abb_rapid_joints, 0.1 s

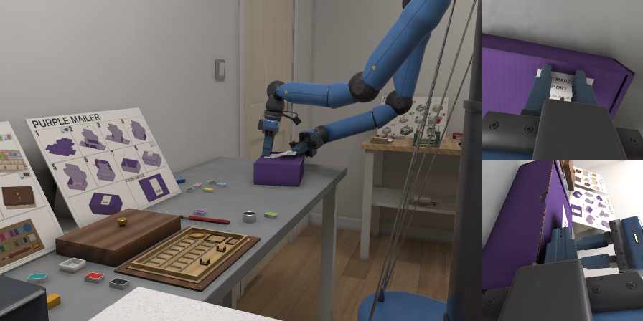R joints 5 1 70 -94 72 -14, 491 -39 92, 35 92 -16, 11 13 99, 0. L joints -25 30 64 -4 -85 26, 596 -5 90, 16 0 -99, 2 -100 0, 30. Torso joints 762. Base. Camera 337 1559 361, 22 -96 -19, -98 -22 0
T_ROB_R: MoveAbsJ [5.0,1.4,69.8,-93.7,72.1,-13.7], vmax, fine, tool0;
T_ROB_R: g_MoveTo 0.0;
T_ROB_L: MoveAbsJ [-24.7,29.6,63.7,-3.9,-85.1,26.0], vmax, fine, tool0;
T_ROB_L: g_MoveTo 29.8;
Set_torso [762.0];
Set_base [0.0,0.0,0.0];

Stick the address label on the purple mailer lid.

T_ROB_R: MoveAbsJ [5.1,1.3,70.8,-94.1,72.7,-12.7], vmax, fine, tool0;
T_ROB_R: g_MoveTo 13.0;
T_ROB_L: MoveAbsJ [-24.7,29.8,62.6,-3.9,-84.4,26.1], vmax, fine, tool0;
